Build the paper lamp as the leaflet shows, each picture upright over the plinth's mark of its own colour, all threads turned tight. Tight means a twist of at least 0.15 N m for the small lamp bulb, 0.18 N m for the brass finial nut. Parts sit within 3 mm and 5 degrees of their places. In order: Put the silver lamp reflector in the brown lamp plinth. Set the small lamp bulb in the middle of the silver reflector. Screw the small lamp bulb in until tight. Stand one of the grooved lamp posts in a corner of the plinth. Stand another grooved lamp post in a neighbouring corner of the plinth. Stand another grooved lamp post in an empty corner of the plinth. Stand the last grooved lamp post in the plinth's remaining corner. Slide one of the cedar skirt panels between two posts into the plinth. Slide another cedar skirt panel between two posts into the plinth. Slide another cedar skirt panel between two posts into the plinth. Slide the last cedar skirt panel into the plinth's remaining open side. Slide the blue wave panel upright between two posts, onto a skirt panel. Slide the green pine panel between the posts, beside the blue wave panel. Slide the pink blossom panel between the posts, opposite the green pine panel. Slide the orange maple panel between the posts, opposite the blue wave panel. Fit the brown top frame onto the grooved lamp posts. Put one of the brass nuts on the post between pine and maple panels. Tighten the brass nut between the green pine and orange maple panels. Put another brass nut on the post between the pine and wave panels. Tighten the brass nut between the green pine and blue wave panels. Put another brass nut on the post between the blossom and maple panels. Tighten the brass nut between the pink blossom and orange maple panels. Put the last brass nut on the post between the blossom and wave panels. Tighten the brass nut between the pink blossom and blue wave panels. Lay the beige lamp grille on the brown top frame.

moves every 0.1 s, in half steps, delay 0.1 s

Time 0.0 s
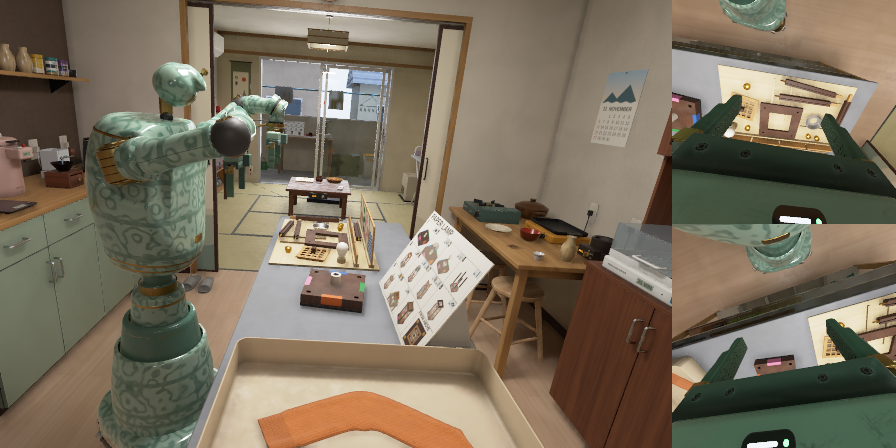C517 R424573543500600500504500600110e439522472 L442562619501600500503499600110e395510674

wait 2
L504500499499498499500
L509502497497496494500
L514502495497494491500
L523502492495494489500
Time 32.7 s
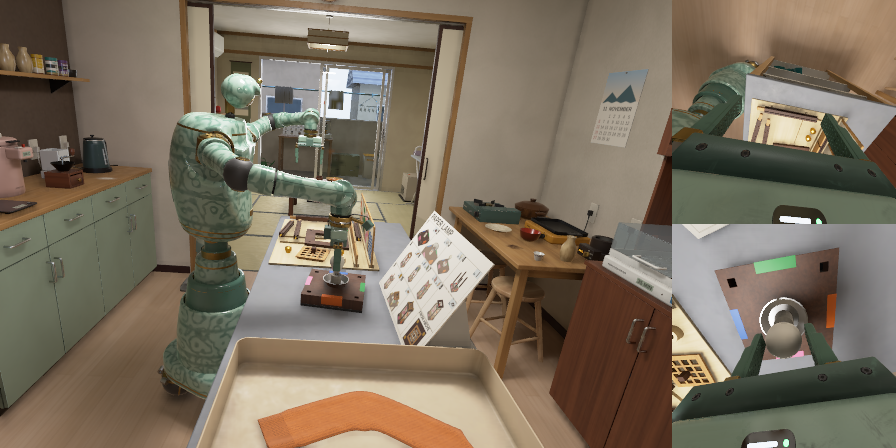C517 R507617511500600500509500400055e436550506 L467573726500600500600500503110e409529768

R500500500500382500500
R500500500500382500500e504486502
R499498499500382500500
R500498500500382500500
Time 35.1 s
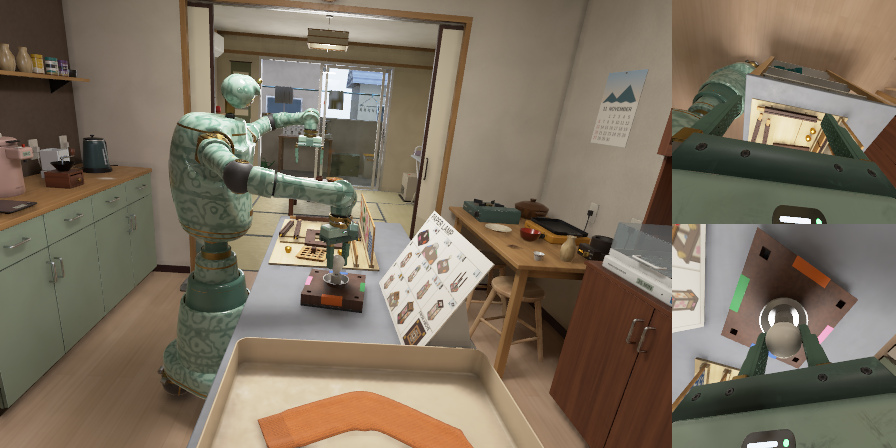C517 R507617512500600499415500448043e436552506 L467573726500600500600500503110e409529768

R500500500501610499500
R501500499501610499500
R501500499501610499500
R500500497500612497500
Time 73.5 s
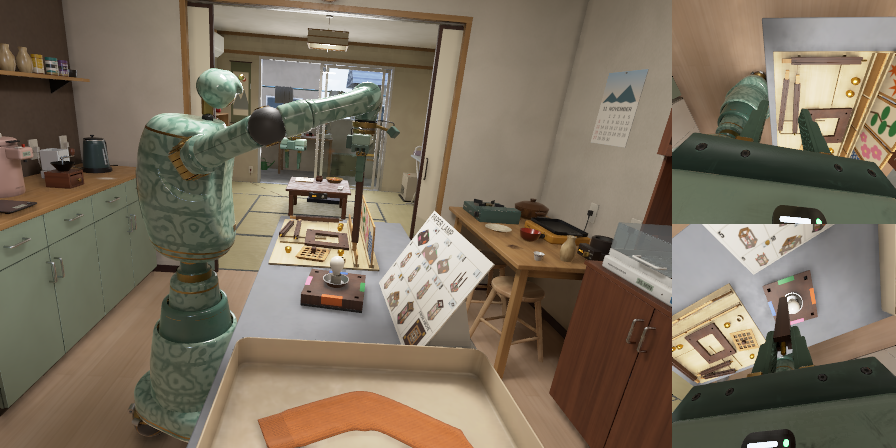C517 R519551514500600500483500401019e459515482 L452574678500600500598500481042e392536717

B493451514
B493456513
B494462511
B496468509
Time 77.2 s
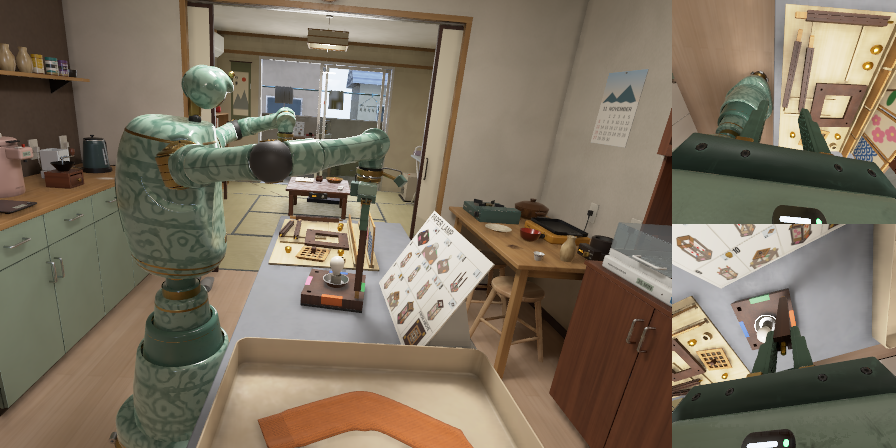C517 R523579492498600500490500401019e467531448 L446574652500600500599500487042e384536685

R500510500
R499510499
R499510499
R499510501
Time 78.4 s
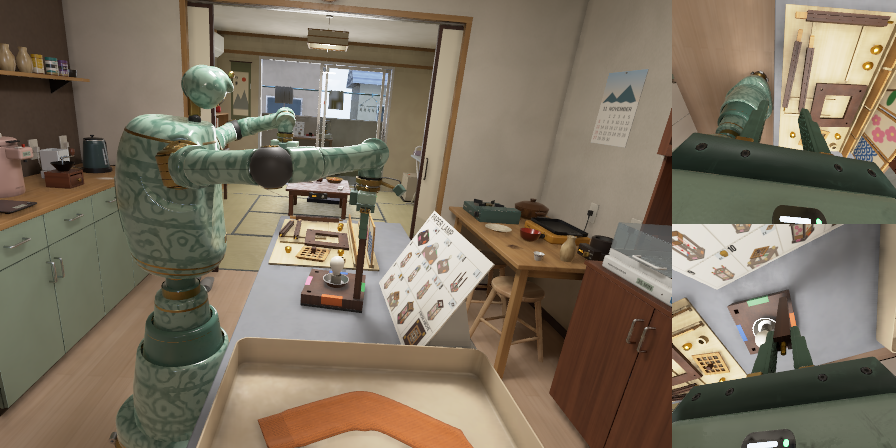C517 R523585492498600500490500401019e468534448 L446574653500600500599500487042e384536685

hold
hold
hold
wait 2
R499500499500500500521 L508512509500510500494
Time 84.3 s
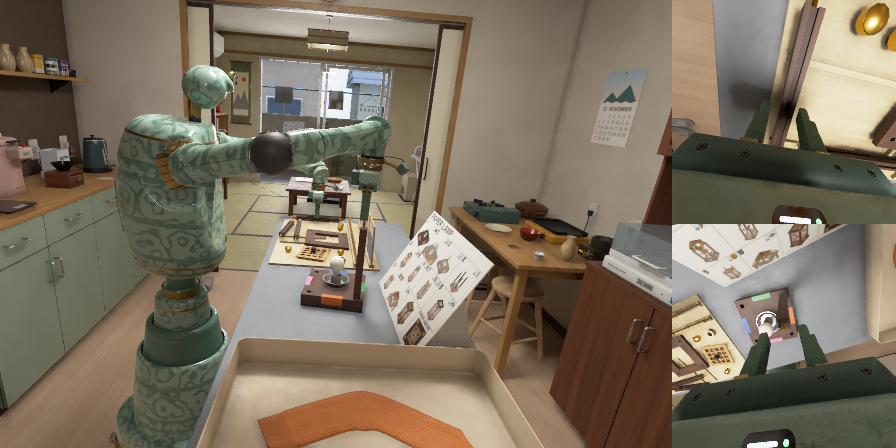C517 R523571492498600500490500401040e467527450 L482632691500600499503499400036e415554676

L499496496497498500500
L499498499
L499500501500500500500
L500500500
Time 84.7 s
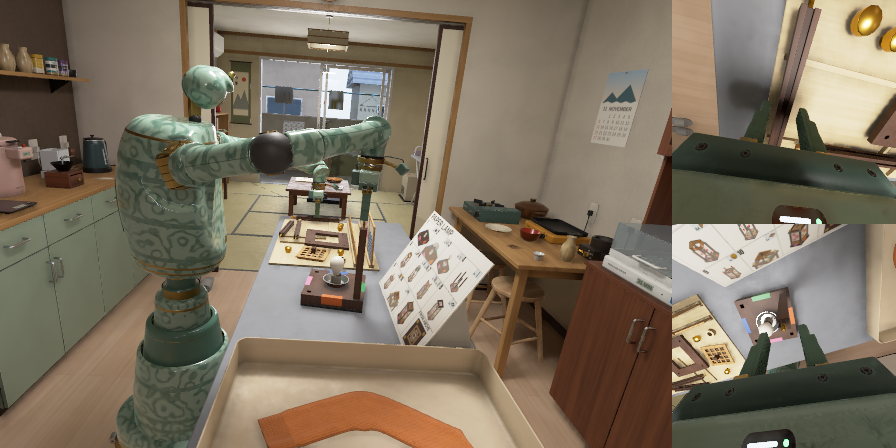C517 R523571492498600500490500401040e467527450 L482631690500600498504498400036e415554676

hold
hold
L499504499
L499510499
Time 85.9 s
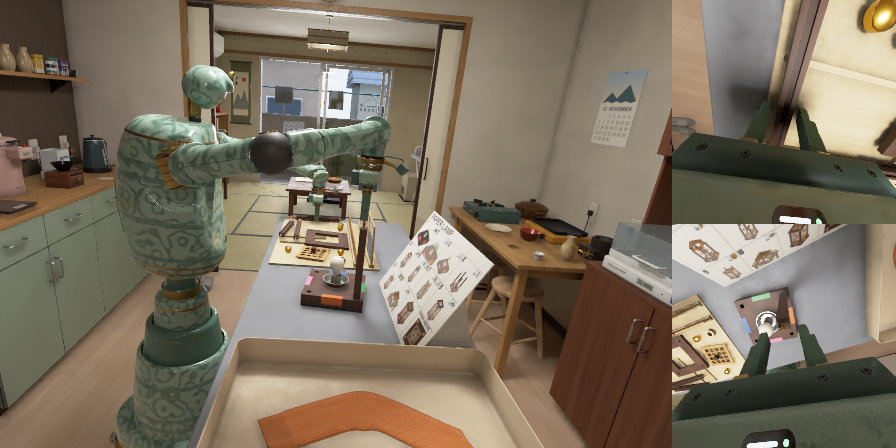C517 R523571492498600500490500401040e467527450 L482636690499600501503501400036e416556675

hold
hold
L497500500
hold
hold
L499498501500500500476
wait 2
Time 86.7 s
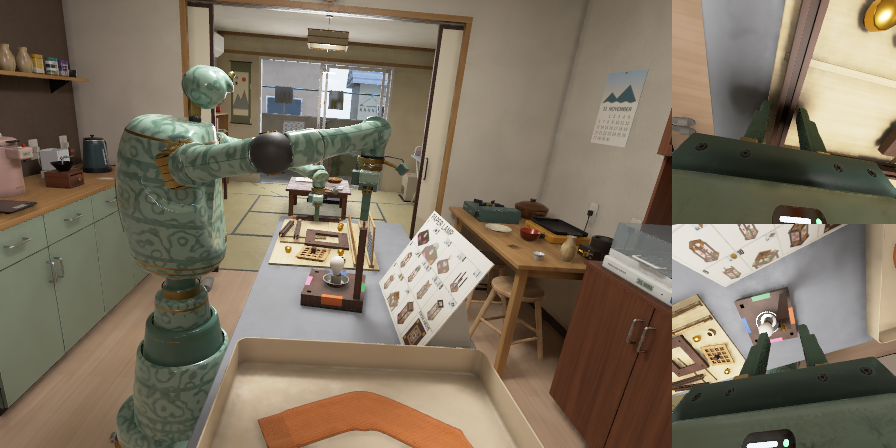C517 R523571492498600500490500401040e467527450 L482636690499600501503501400027e416556675

hold
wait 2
R495494513503500500500 L500492497500500500490
R492486530504498502500 L502480493499502499500
R483482558508496500500 L502464479493510498500
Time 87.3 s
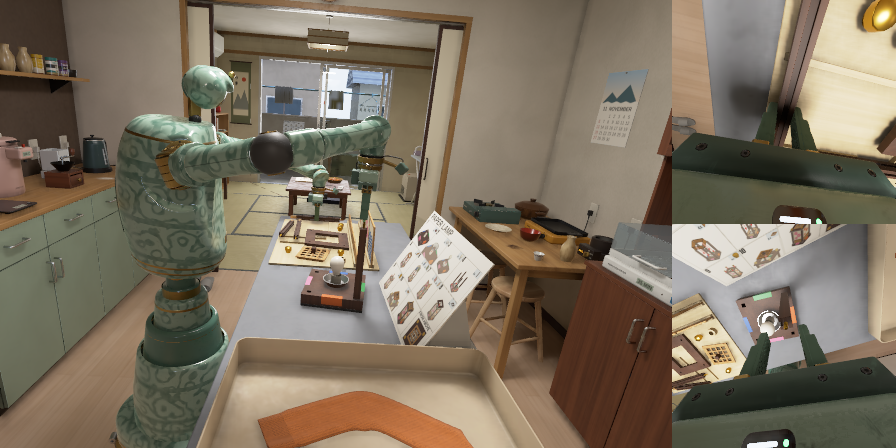C517 R523571494498600501490501401040e467527450 L482635690499600501503501400019e416556675

R477480583511494500500 L505450462486522497500
R472482604514494500500 L510442432475536494500
R471482615517494500500 L515438408466548488500
R469484621520492501500 L518438392459558483500
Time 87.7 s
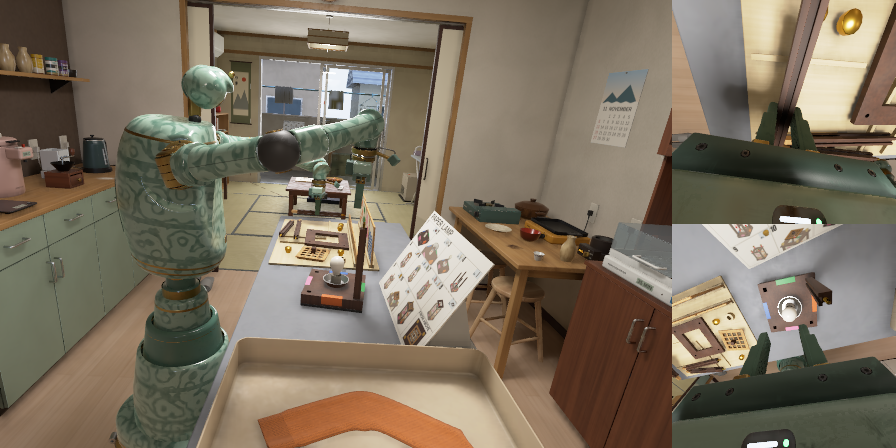C517 R518567512497600509494509401040e470526455 L484625680501599488484488402019e414552677

R467486619520492501500 L520438385457560478500
R469486618518494502500 L519440383457558472500
R469486621520494501500 L519438383456558468500
R469484621518494499500 L519438386457556463500
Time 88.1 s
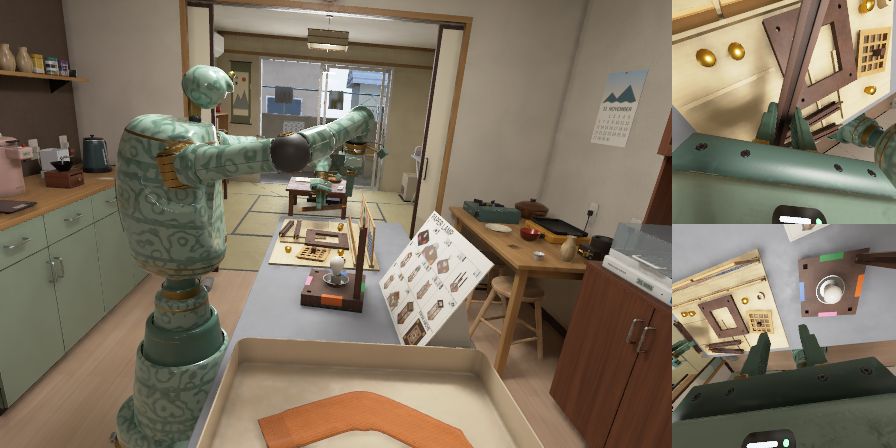C517 R512564537496598521499521402040e475528466 L488613656506591458442469424019e413551678

R469484621518492499500 L519436383459554459500
R469484621520492498500 L520436382459550454500
R469486618520494498500 L517438387460546452500
R469484618518494499500 L517440393462540451500
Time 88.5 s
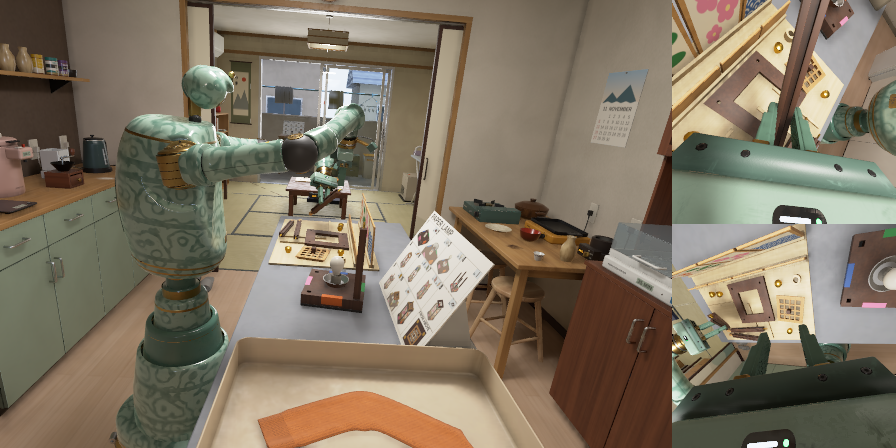C517 R506561562495594534504534406040e478530480 L492600632509572431411474462019e415554676

R469484621518494499500 L515442403466534452500e516520488
R470486617520494498500 L512456425473524462500
R475486601517494498500 L508470454482514475500
R481488576514496498500 L505484476490508487500
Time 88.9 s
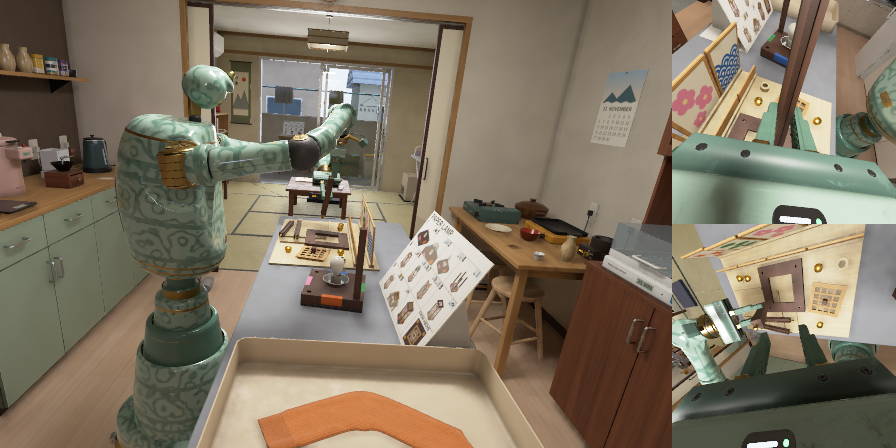C517 R500558587494589545509545411040e479532496 L495591615510553416401497486019e418558674

R487492551510498499500
R494496525 L497500497499500499500
L499500499
R500498500501500499500
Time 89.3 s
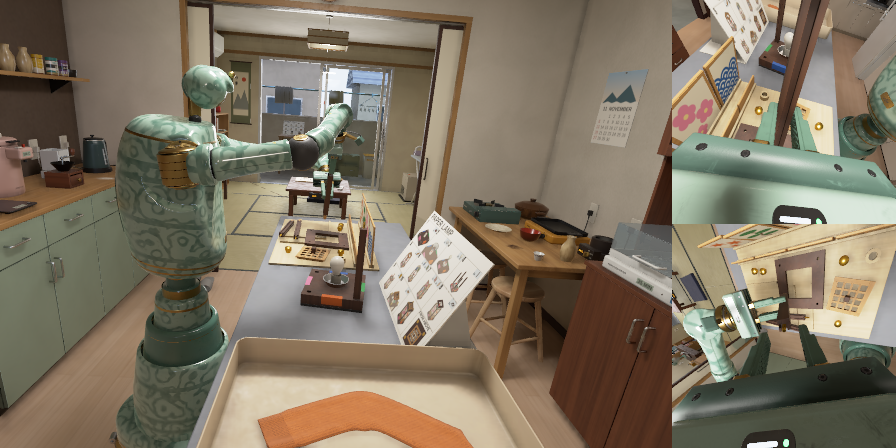C517 R498557596494587549510549414040e478532505 L495589613510550414401500488019e418559673

hold
R499500499
hold
R499502501
R498510504499500499500
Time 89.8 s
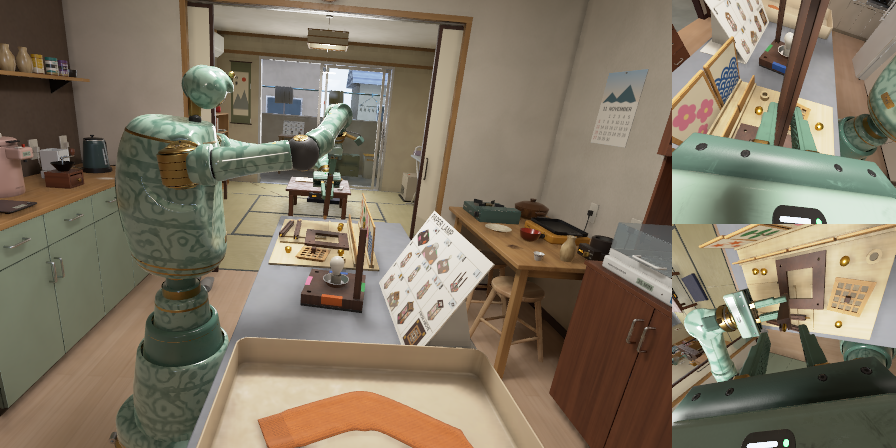C517 R498557596494587550511550414040e478533505 L495589613510550414401500488019e418559673

R497520508
R495532515497500500500
R497538520
R495538521499500499500
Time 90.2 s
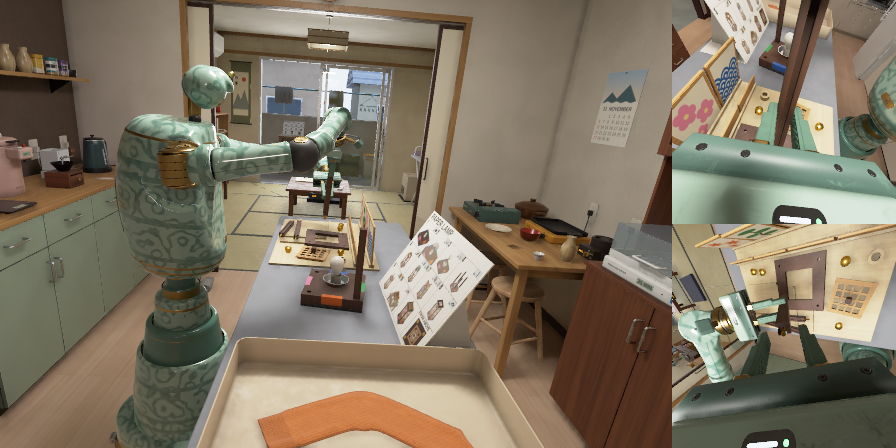C517 R497561598494587549511549413040e478534506 L495589613510550414401500488019e418559673

R495532518
R495522513
R500512506
hold
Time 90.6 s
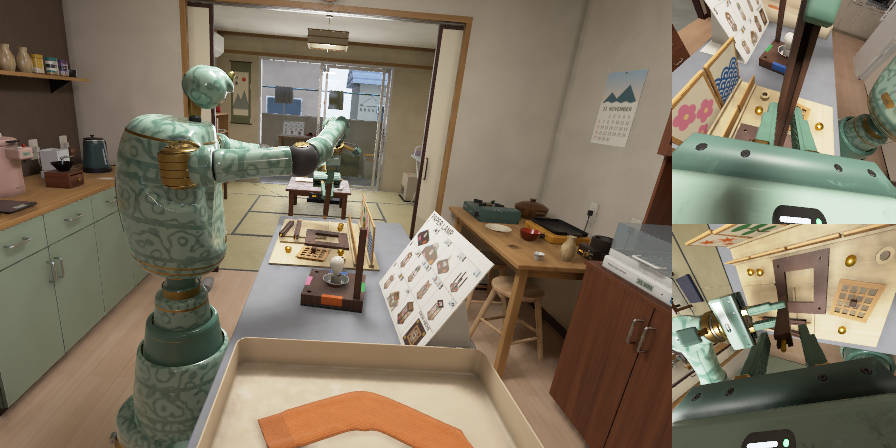C517 R497568602495588548511548413040e477538509 L495589613510550414401500488019e418559673

R500500500
R497498500500500500460
hold
hold
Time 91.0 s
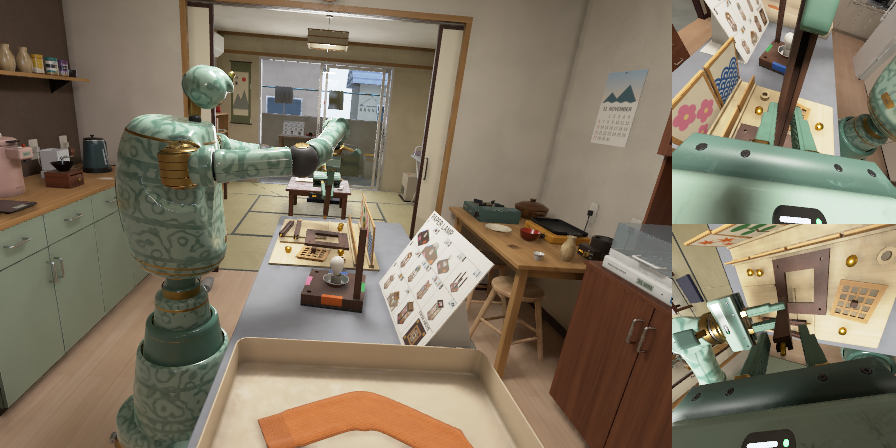C517 R497568602495588548511548413035e477538510 L495589613510550414401500488019e418559673

hold
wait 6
L499498499500500500523
hold
hold
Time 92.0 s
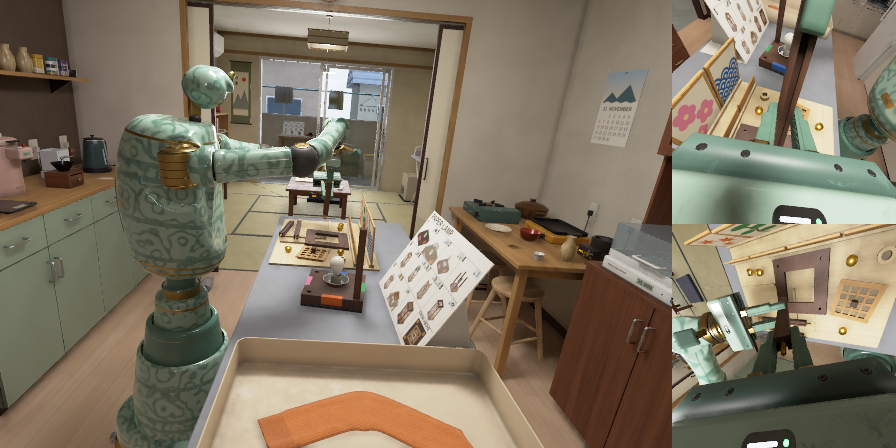C517 R497568602495588548511548413019e477538510 L495589613510550414401500488024e418559673

hold
L497496506
L497490514
R497498497 L491488534506500500493
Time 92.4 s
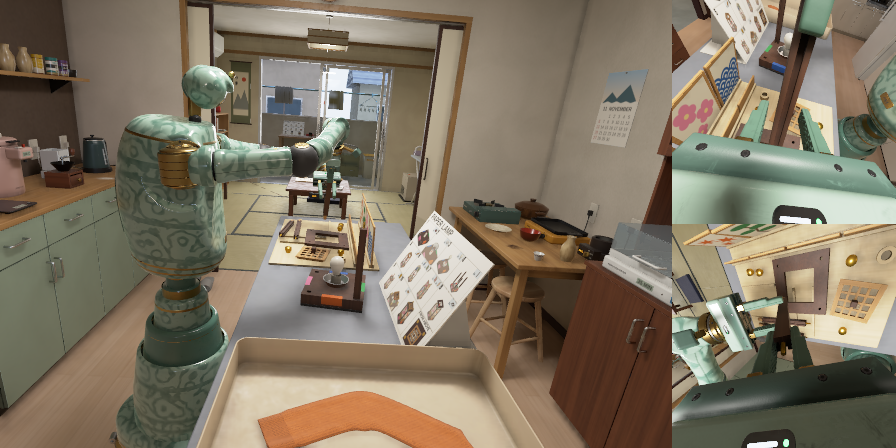C517 R497568602495588548511548413019e477538510 L495589613510550414401500488042e418559673

R497500489 L477494555513502499500
R495500466496502501500 L454514568526504498500
R493502438490504501500 L433546569541506500500
R491502409487504501500 L420572564552508500500
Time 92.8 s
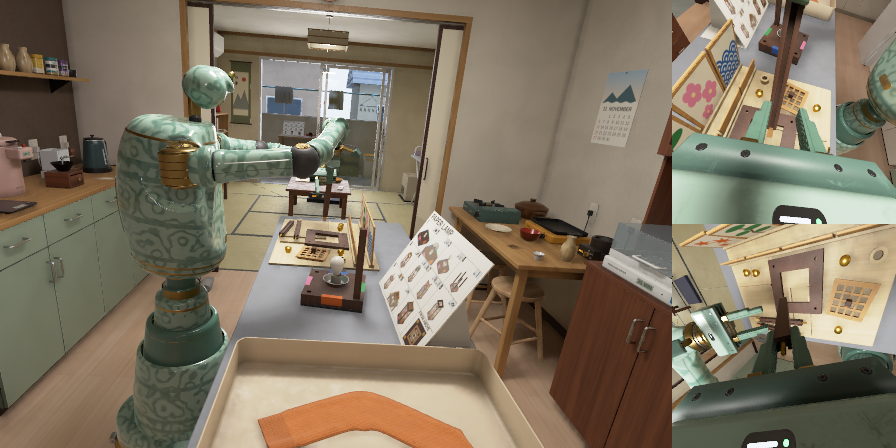C517 R496569598495589546510546412019e478538507 L489590625510561421401502490035e413555677

R490504388484506501500e509498411 L412584561561510500500
R491504374483506502500 L408590563564510500500
R489504370480508502500 L406592564564512503500
R486504369480508502500 L408588565562512504500
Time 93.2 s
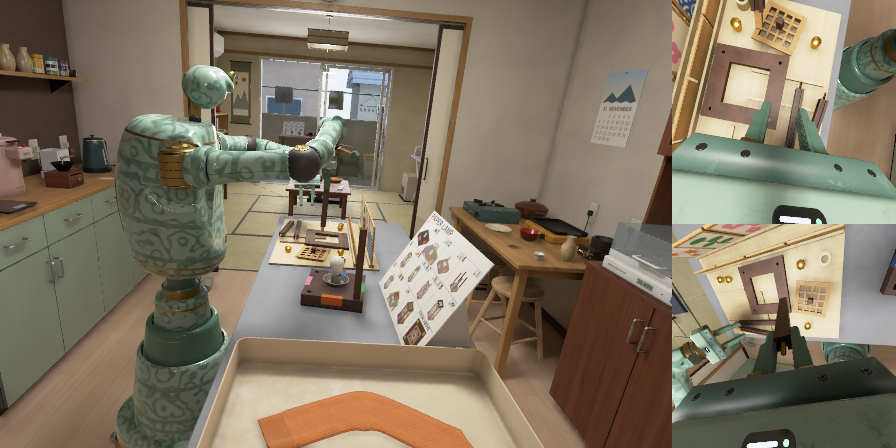C517 R495570574496593537506537407019e480538489 L471608639506588453400505498035e400552683

R486502372482506501500 L413582563559512504500
R489504370482506501500 L425570555551512504500
R489504370482506501500 L445550538537508504500
R489504370482508501500 L468528522523504503500
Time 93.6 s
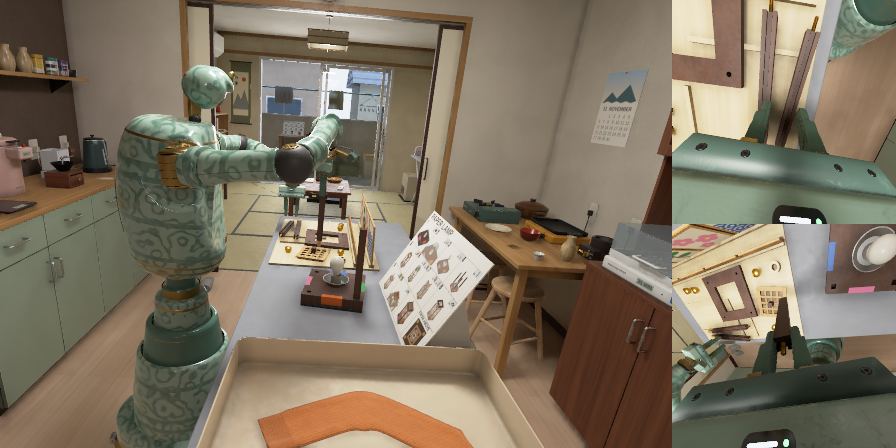C517 R492571548498597525501525403019e477535469 L454623651501599488400502508035e390551685

R488504371482508501500 L486512508
R489502370480508499500 L496502501504502502500
R489504372480508499500
R489508375480508499500
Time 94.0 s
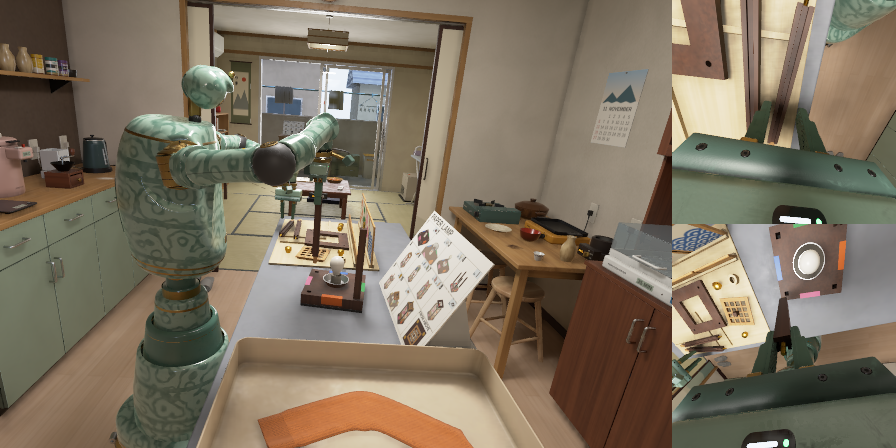C517 R490571522500599513495513401019e468533450 L452626653499600495400500509035e389551685

R489514381482506501500
R491514404486506500500
R495512431489504500500
R497508459
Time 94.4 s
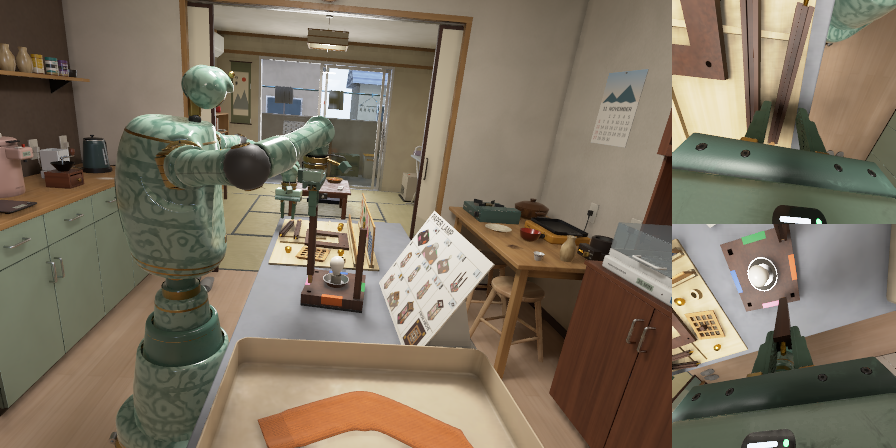C517 R488574499500600502490503400019e457533436 L452626652499600495400500509035e389551685

R498504483
hold
hold
hold
R500498500500502500500
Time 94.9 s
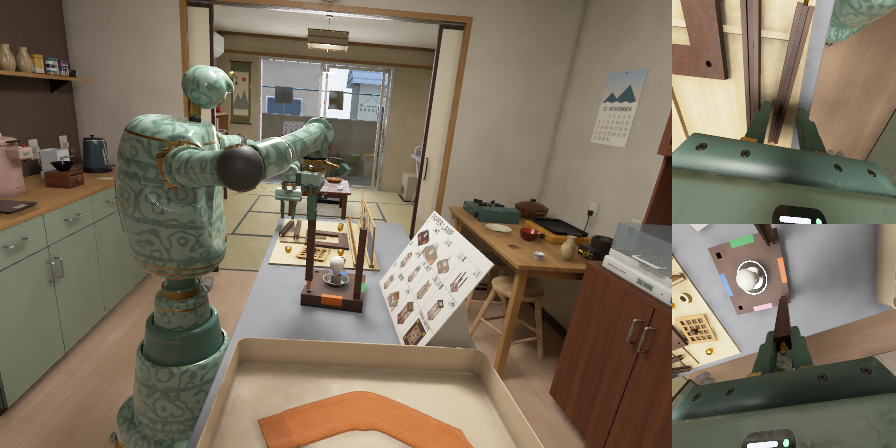C517 R487575496500600500490500400019e455533433 L452626653499600495400500509035e389551685

hold
R501502501
R504504502499500501500
R504506502
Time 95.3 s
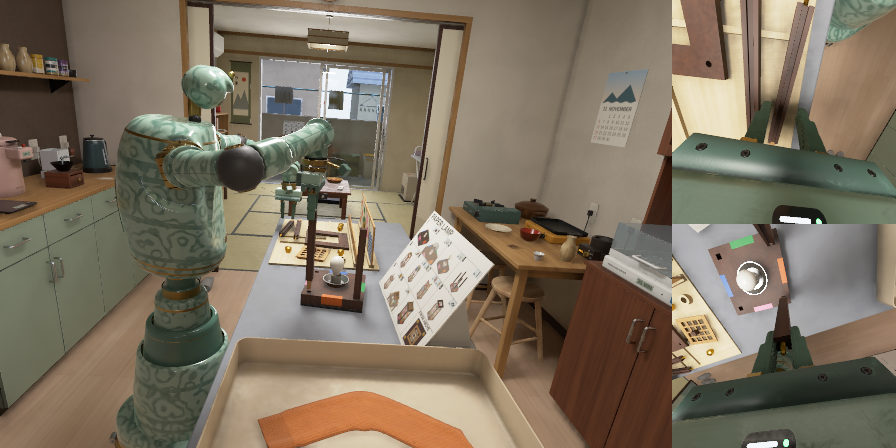C517 R488576496500600500489500401019e455533433 L452626652499600495400500509035e389551685

R503508500
R500510500
R500510500
R500508500
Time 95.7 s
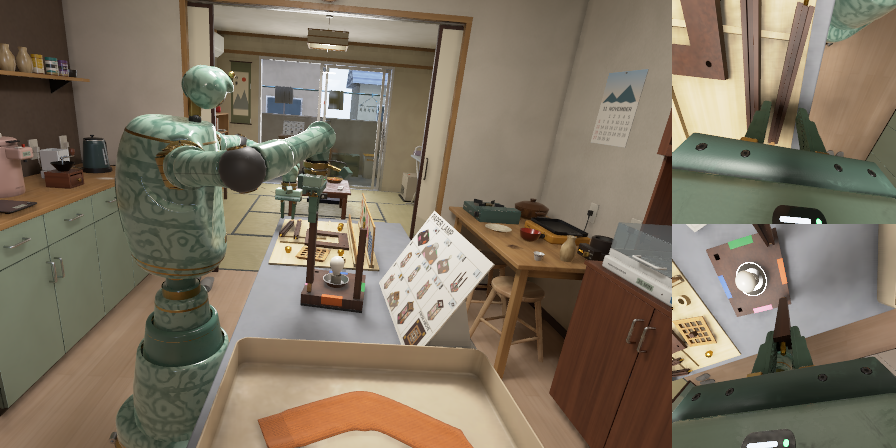C517 R488578496499600500489499401019e455534434 L452626652499600495400500509035e389551685

R500508500
R500510500
R499512499
R499510499
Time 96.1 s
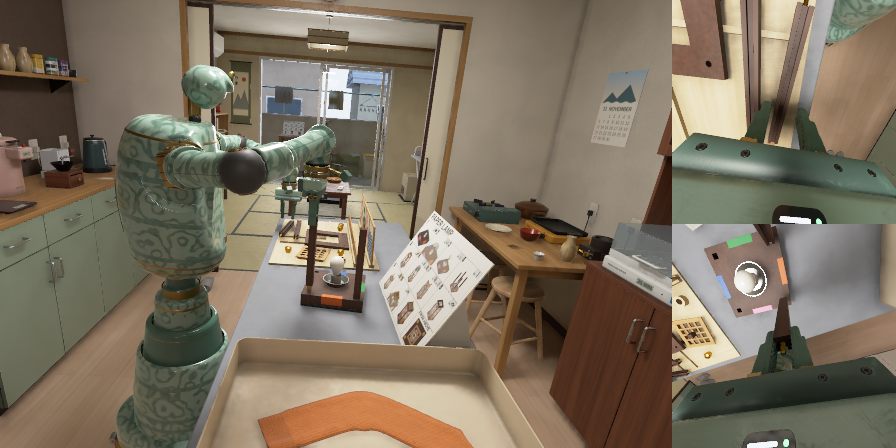C517 R489580496499600500489500401019e456535433 L452626652499600495400500509035e389551685

R500510500
R500510500
R499510501
R500510500
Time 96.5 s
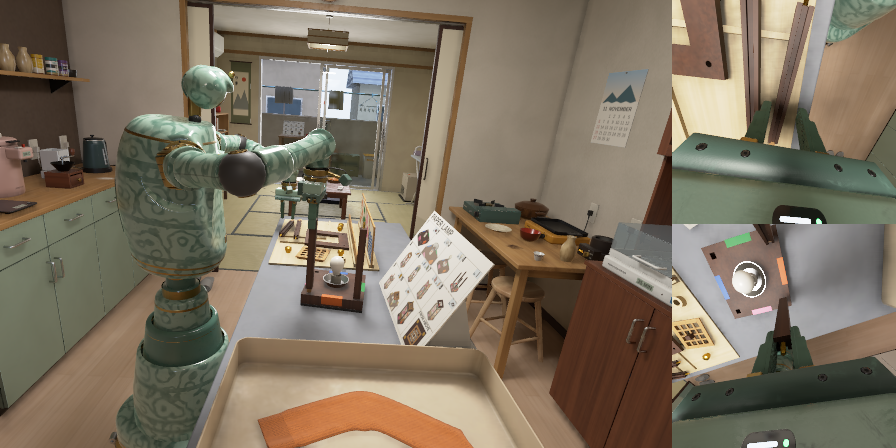C517 R489582496499600500489500401019e456536433 L452626653499600495400500509035e389551685

R500510500
R500510500
R499510499
R499508499
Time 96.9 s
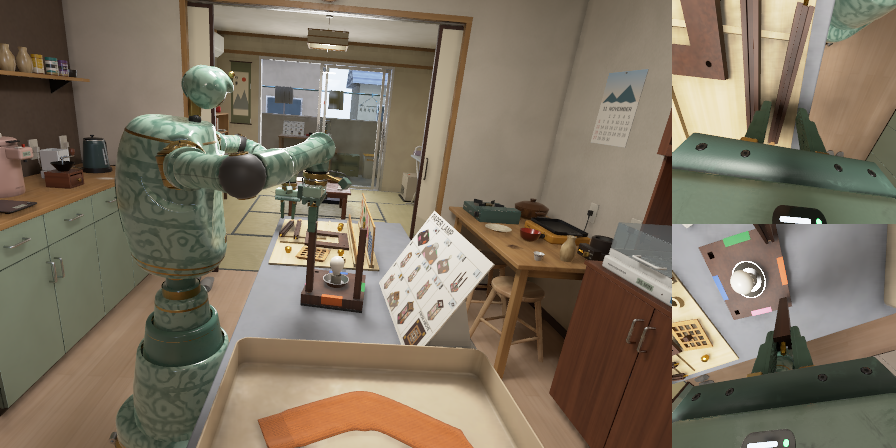C517 R488585496499600500489499401019e456537433 L452626652499600495400500509035e389551685

R500508500
hold
R500500500
hold
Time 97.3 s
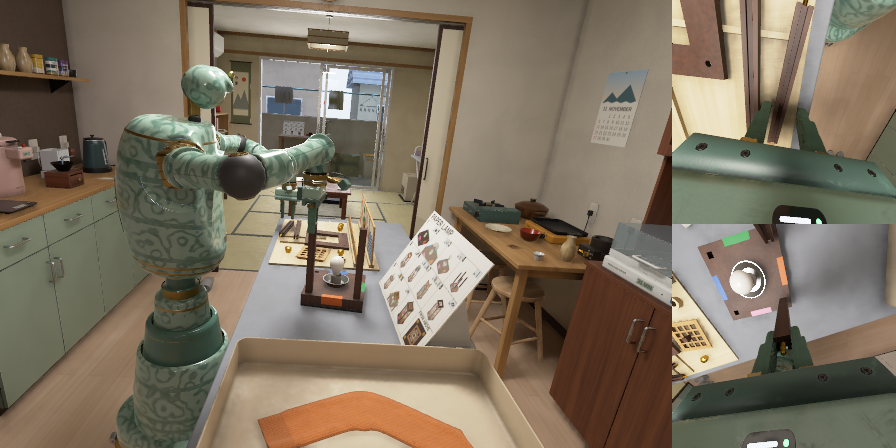C517 R488585496499600499489499401019e456537433 L452626653499600495400500509035e389551685

hold
hold
hold
hold
R500494500
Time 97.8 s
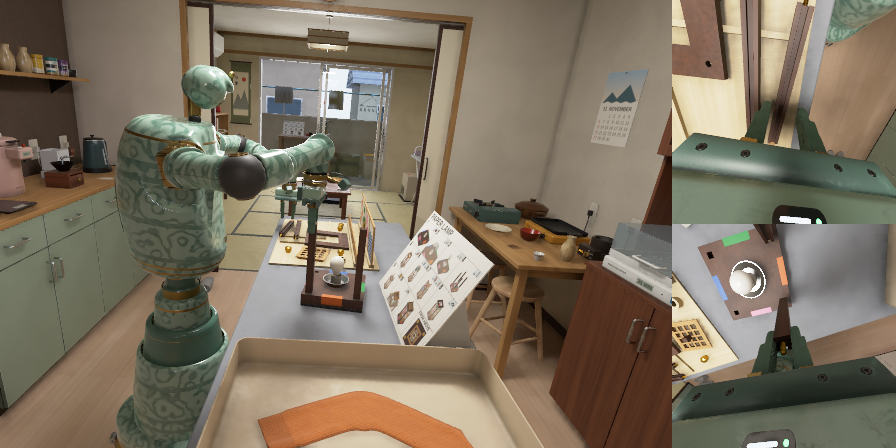C517 R488585496499600499489499401019e456537433 L452626652499600495400500509035e389551685

R500488500
R500478500
R499470501
R499464501
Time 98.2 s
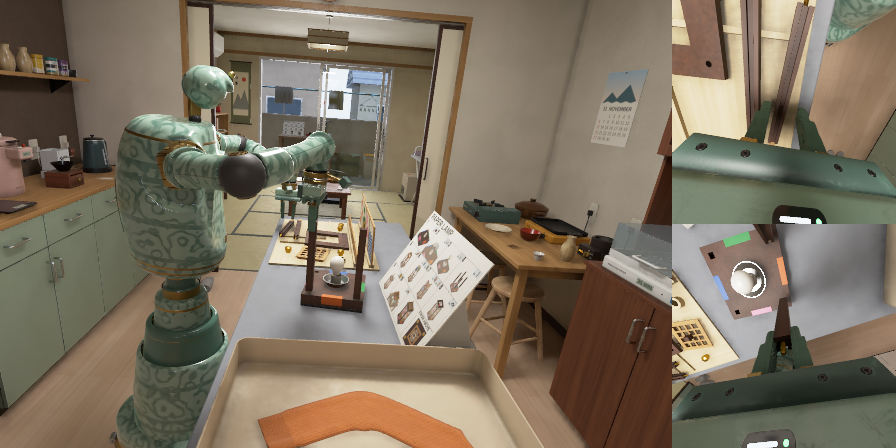C517 R489583496499600500489500401019e456536433 L452626652499600495400500509035e389551685

R500462500500502500500
R500468500500516500500
R499480499500532500500
R499490499500556500500
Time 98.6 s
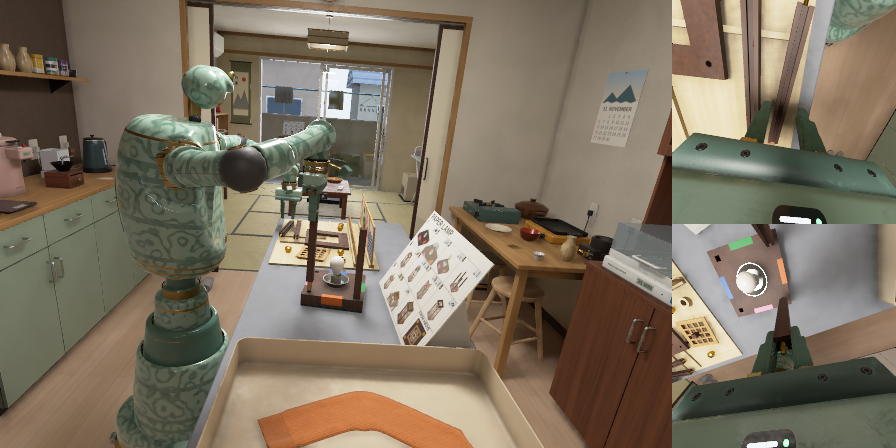C517 R489576497499600500485499401019e456533434 L452626653499600495400500509035e389551685

R499498499500576500500
R499500499499588499500
R497500500499592499500
R497500500501594499500
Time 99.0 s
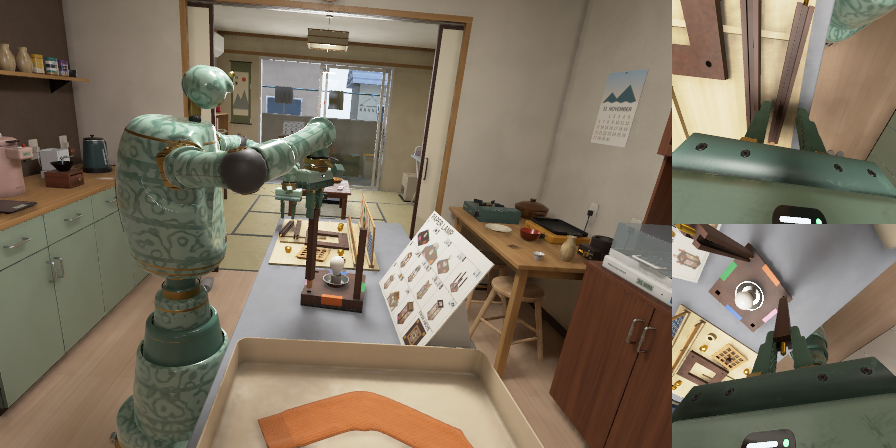C517 R488575496499600500439499421019e456535434 L452626652499600495400500509035e389551685

R499500499501594499500
R499500499500592500500
R500500500500584500500
R499500501500564500500
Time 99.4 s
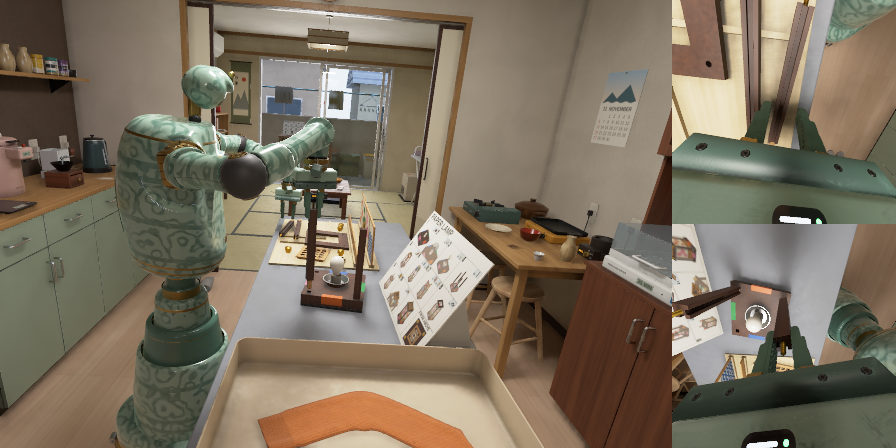C517 R488575496500600500403500476019e456537434 L452626652499600495400500509035e389551685

R497500500500542500500
R497500500500522500500
hold
hold
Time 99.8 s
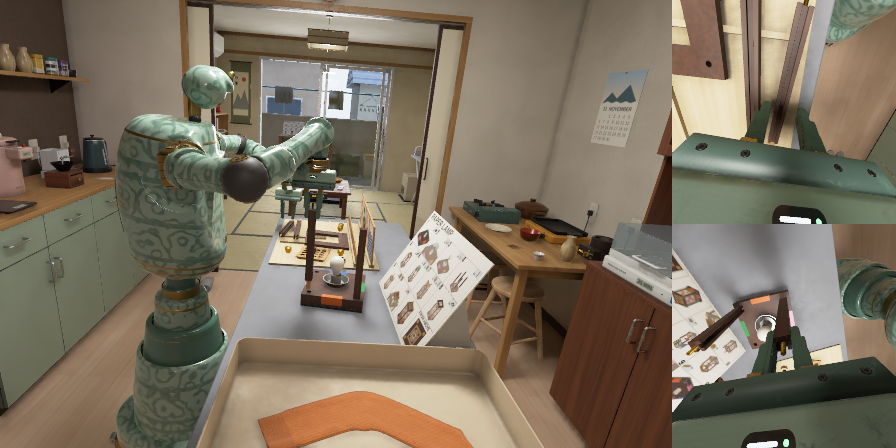C517 R488575496500600500400500510019e457539434 L452626652499600495400500509035e389551685

hold
R500500500
R503502500
R503506500501498501500
R503508500
R503510500
